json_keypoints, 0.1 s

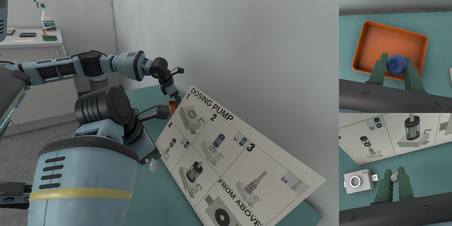R 564 -170 167, 50 9 -86, 16 -99 -1, 11. L 796 183 88, 54 -5 -84, -12 -99 -2, 29. Base. Camera 477 -435 515, 33 73 -60, 93 -35 9
{"right": {"points": [504.5, -181.3, 270.2, 561.9, -155.2, 167.0, 566.7, -185.6, 166.6]}, "left": {"points": [730.7, 188.2, 188.9, 792.9, 158.3, 87.8, 798.7, 206.8, 88.8]}, "base": [0.0, 0.0, 0.000]}

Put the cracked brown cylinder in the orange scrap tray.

{"right": {"points": [504.5, -181.1, 270.5, 562.8, -160.4, 167.1, 565.9, -180.2, 166.9]}, "left": {"points": [731.1, 188.1, 184.5, 795.0, 172.4, 83.7, 797.4, 192.3, 84.1]}}
